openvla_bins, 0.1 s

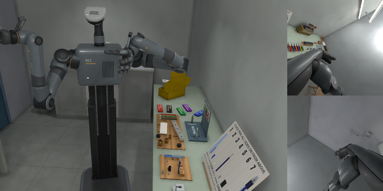R -666 -258 936, 6 26 -96, -100 -5 -8, 96, tips 17 -13 122, 29 106 123, 6 107 125, -18 107 121. L -131 -167 1029, -71 17 -69, -64 -57 52, 96, tips 17 13 122, 29 -106 123, 6 -107 125, -18 -107 121. Base. Camera 897, 4 -91 -41

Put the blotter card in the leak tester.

128 128 128 128 128 128 255 128 128 128 128 128 128 128 128 128 128 128 128 128 128 128 128 128 128 255 128 128 128 128 128 128 128 128 128 128 128 128 128 128 139
